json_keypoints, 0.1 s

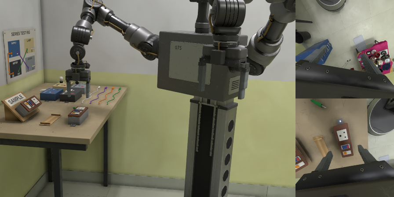R 360 -478 129, 1 0 -100, -56 83 -1, 80. L 525 353 325, 0 0 -100, 0 100 0, 110. Base. Camera 1328 753 523, -75 -61 -25, -64 77 3
{"right": {"points": [358.9, -478.2, 249.3, 388.0, -519.9, 129.6, 331.9, -437.0, 129.0]}, "left": {"points": [525.5, 353.5, 444.5, 525.4, 418.4, 324.5, 525.4, 288.4, 324.5]}, "base": [0.0, 0.0, 0.000]}

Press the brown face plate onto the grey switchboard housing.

{"right": {"points": [359.7, -478.4, 284.3, 388.0, -520.1, 164.5, 331.9, -437.2, 164.2]}, "left": {"points": [525.5, 353.3, 444.5, 525.5, 418.3, 324.5, 525.5, 288.3, 324.5]}}
